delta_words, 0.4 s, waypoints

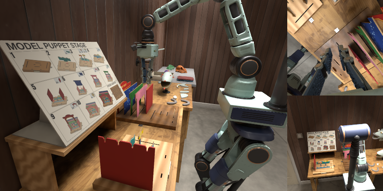R 21 192 810, 0 100 0, -75 0 66, 20. Base. Camera 448, 1 33 94, 100 -3 0

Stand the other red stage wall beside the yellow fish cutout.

R right 25 down 17 away 152 ccw 22
